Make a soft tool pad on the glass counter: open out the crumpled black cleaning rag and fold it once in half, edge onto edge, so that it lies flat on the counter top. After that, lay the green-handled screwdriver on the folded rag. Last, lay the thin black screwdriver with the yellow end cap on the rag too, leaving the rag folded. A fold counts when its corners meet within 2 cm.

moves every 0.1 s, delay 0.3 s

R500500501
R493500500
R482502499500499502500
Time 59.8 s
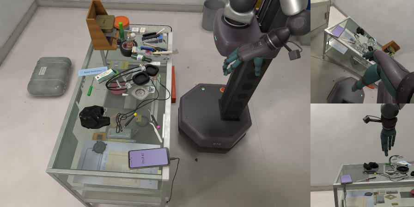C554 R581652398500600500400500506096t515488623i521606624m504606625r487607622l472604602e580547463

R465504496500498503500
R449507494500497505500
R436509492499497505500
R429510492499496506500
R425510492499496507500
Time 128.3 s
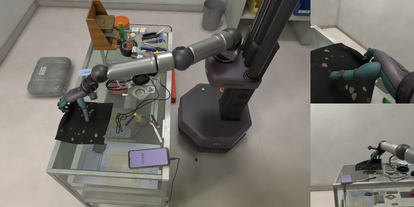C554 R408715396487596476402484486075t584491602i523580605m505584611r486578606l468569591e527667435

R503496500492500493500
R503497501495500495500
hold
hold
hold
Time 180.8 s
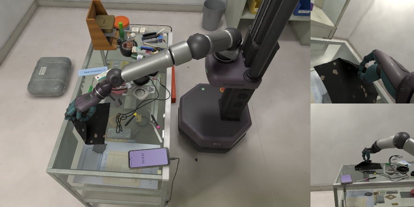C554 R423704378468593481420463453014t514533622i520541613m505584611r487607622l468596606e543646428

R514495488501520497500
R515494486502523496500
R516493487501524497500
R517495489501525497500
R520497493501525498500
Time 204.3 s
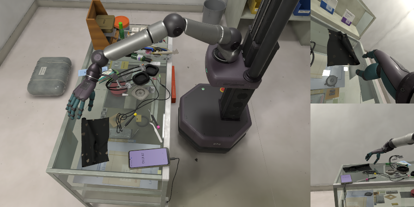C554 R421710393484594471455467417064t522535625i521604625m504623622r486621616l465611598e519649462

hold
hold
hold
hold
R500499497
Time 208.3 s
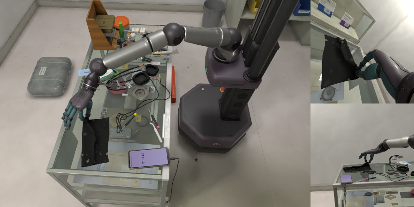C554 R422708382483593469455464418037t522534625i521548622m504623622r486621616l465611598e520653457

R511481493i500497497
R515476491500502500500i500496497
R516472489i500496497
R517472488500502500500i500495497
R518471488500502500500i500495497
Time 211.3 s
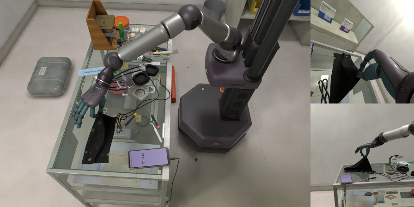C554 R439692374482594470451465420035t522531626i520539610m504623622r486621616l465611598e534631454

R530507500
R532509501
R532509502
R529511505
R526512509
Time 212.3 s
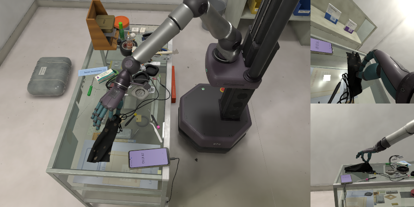C554 R457699376481593470451464420035t522531626i520539610m504623622r486621616l465611598e540621463

hold
hold
hold
R496503502
R491507503
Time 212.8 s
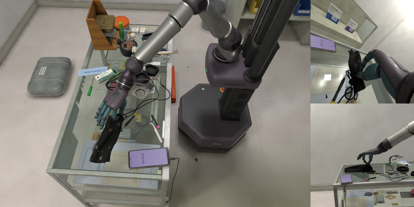C554 R458701377482594470451465420035t522531626i520539610m504623622r486621616l465611598e540620465

R486510504e489511497
R484511505e488513496
R482509505e489513495
R481508505e489514495
R480505505e489514495
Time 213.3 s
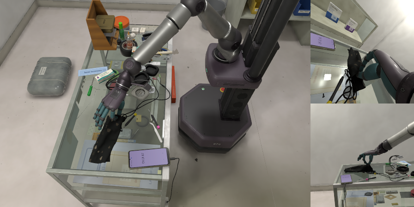C554 R455703378482594470451465420035t522531626i520539610m504623622r486621616l465611598e537623464

R480504504e489514495
R480504504e489514495
R481503504e490513495
R486502503e493510496
Re496506497
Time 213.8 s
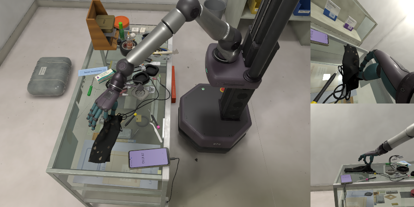C554 R447706380482594470451465420035t522531626i520539610m504623622r486621616l465611598e533628463

hold
hold
R501499501
hold
hold
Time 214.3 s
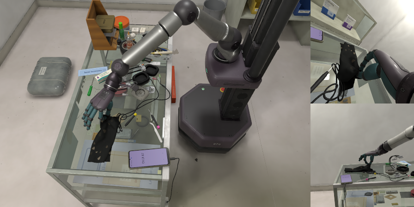C554 R443707380482594470451465420035t522531626i520539610m504623622r486621616l465611598e531630462

R496500502
R490502504
R486503505501500499500
R484504506502500499500
R484503506
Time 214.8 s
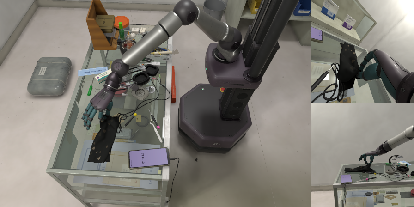C554 R442707381482594470451465420035t522531626i520539610m504623622r486621616l465611598e531631462

R485503506502500499500
R489503505
hold
hold
hold
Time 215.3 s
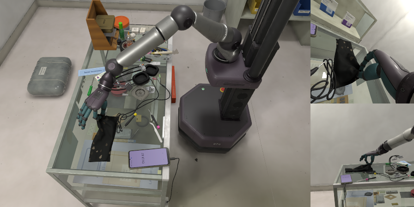C554 R436709383483595472451467419035t522531626i520539610m504623622r486621616l465611598e528636459

hold
R497499501
R494499500
R491499500
R490499499
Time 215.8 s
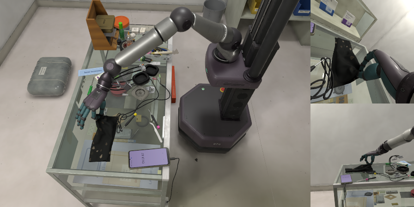C554 R435709383483595472451468419035t522531626i520539610m504623622r486621616l465611598e528637459

R489500500
R489500499
R489500500
R490500500
R493499500
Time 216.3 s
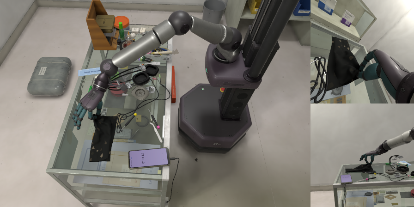C554 R431710383483595472451468419035t522531626i520539610m504623622r486621616l465611598e526641458

hold
hold
hold
hold
hold
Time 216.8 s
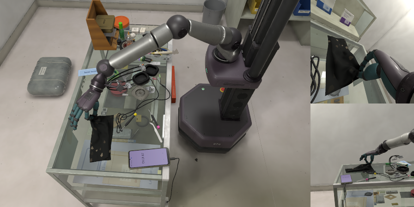C554 R428710382483595472451468419035t522531626i520539610m504623622r486621616l465611598e524644457

R503501500
R505503498
R506505498
R506506497
R504506498
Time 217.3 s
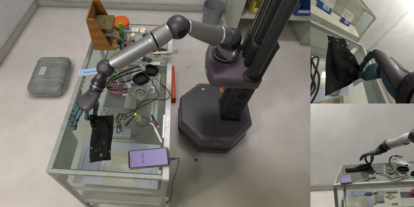C554 R429711382483595472450468419035t522531626i520539610m504623622r486621616l465611598e524644457

R503506499
R502504500
hold
hold
hold
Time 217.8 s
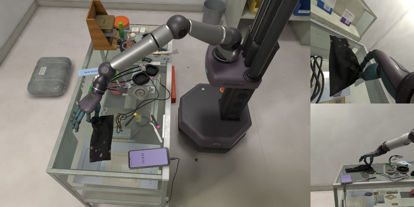C554 R430712381483595472451467419035t522531626i520539610m504623622r486621616l465611598e524644456

R499502497500505501500
R497502493499511501500
R495502490499515501500
R495502488499517501500
R496502488499516501500
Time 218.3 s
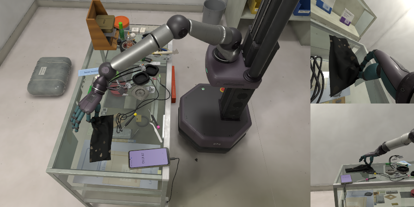C554 R429712380482594473448467421035t522531626i520539610m504623622r486621616l465611598e525644455

R497502486499514501500
R498501485499510502500
R500501484498507502500
R502501484498504502500
R503501485498503502500
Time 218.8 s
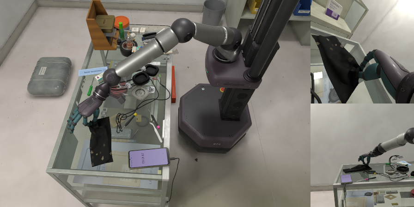C554 R427712375476594476434466434035t522531626i520539610m504623622r486621616l465611598e529643447

R502501489
hold
R501501498
hold
hold
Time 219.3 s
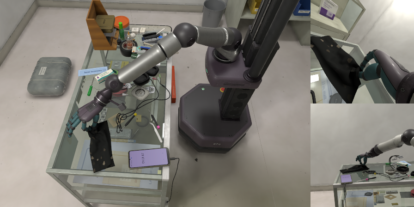C554 R427712370473593475432463437035t522531626i520539610m504623622r486621616l465611598e531645444

hold
R501502507501498499500
R501502513502496499500
R501502519502494498500e494498512
R501502522503493498500e493497514
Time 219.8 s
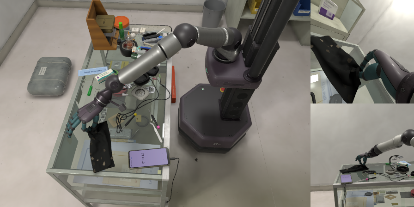C554 R427712370473593475432463437035t522531626i520539610m504623622r486621616l465611598e531645444

R501502523503492497500e493498514
R502502523503492497500
R502502523503492497500
R502502523503492497500
R501502523503492497500
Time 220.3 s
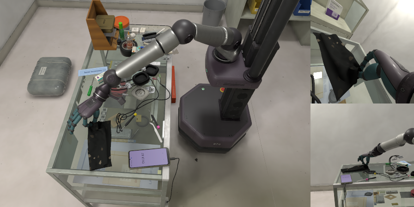C554 R427712377478594476437467430035t522531626i520539610m504623622r486621616l465611598e528643449

R501502522503492498500
R501502516
R501502510502496499500
hold
R501502503
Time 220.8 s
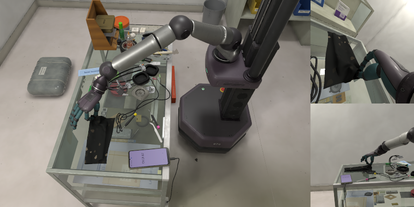C554 R428713385483596477443471423035t522531626i520539610m504623622r486621616l465611598e526642454

hold
R501502502500500500500
R501501502
R502497500499499500500
R504492499499498501500
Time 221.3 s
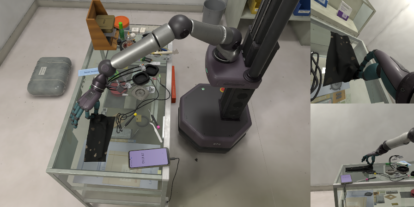C554 R428713386484596478444473422035t522531626i520539610m504623622r486621616l465611598e526643454

R506487498499497501500
R507483498499497501500
R510482498499497501500
R511482498499497501500
R513483499
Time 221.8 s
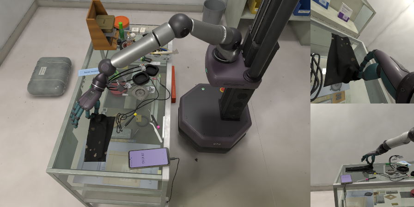C554 R429710385484596476446471421035t522531626i520539610m504623622r486621616l465611598e526641455

R514482499499498501500
R514484500499498500500
R513484499499498500500
R510489500
R506493500499499500500
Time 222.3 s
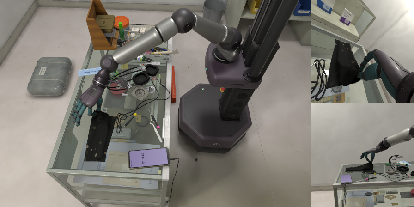C554 R434703384484595475449470419035t522531626i520539610m504623622r486621616l465611598e530635457

hold
hold
R501498501
hold
hold
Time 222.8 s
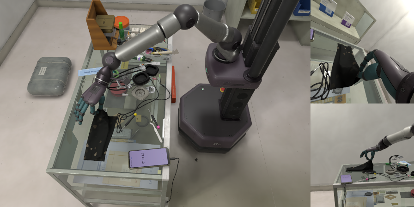C554 R436701384484595474450469419035t522531626i520539610m504623622r486621616l465611598e531633458

hold
hold
hold
hold
R502497501497500495500
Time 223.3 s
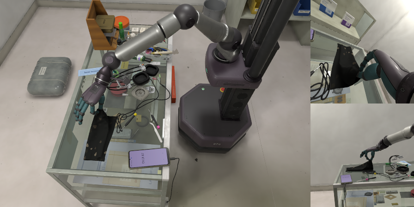C554 R436701384484595474450469419035t522531626i520539610m504623622r486621616l465611598e531633458

R503496502494500490500
R503494502491500486500
R504494503490500484500
R504494502490500484500
R504494503491500484500
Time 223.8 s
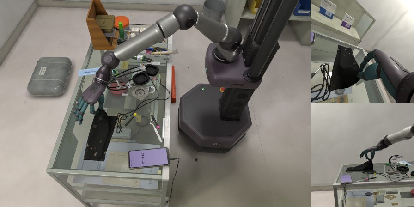C554 R437700384491595469448469420035t522531626i520539610m504623622r486621616l465611598e529634459

R503495502493500488500
hold
hold
hold
hold
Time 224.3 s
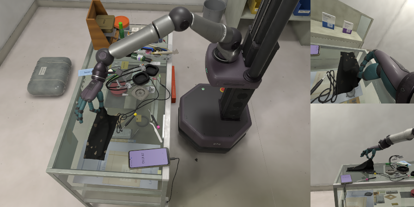C554 R438698384509591459442471424035t522531626i520539610m504623622r486621616l465611598e526638461

hold
R508500500
R516500500
R523500499
R526500499e514480502
